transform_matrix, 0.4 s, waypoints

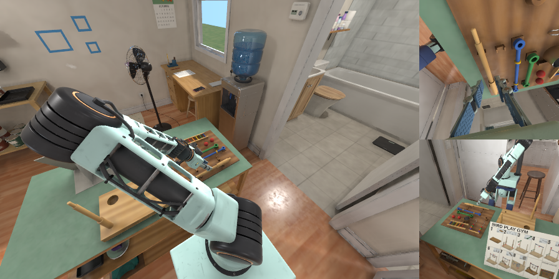R 393 -121 93, 1 -53 -85, 100 4 -1, 34. Base. Camera -10 94 751, 61 -36 -70, -50 -87 0
matrix: -0.042 0.999 0.014 0.393 0.847 0.043 -0.529 -0.121 -0.529 -0.011 -0.848 0.093; gripper: 0.034
base: 0.000 0.000 0.000

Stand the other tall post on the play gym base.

matrix: -0.034 0.999 0.021 0.395 0.814 0.040 -0.580 -0.166 -0.580 -0.002 -0.815 0.037
